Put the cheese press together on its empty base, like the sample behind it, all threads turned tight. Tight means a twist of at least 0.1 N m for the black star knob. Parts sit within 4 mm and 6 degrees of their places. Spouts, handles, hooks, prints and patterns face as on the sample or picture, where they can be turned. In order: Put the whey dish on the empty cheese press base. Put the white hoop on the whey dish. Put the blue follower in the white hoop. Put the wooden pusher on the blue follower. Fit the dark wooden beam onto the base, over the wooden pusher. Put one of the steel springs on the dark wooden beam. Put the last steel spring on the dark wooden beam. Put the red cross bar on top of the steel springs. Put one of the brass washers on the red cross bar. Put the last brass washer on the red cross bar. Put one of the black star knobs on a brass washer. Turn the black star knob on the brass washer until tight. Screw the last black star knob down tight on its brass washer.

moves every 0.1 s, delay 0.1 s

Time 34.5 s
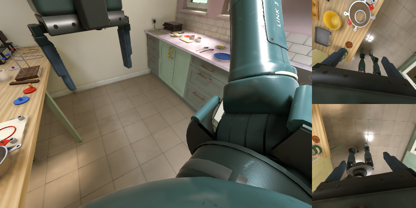C542 R473532305500600500570500571110e542490332 L370543282500600501570500572110e393501212 E455542

B505490500
B504492500
B503494500
hold
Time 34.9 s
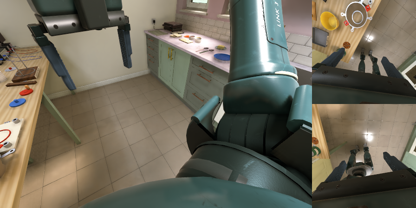C542 R473532305500600500570500571110e542491332 L370543282500600501570500572110e393501212 E455542

hold
hold
hold
hold
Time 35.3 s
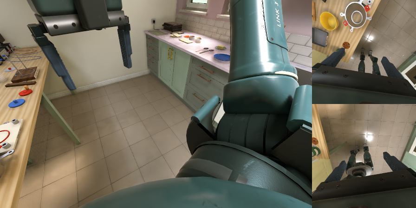C542 R473532305500600500570500571110e542491332 L370543282500600501570500572110e393501212 E455542

hold
hold
L498501501501502501500
L496501504502504504500
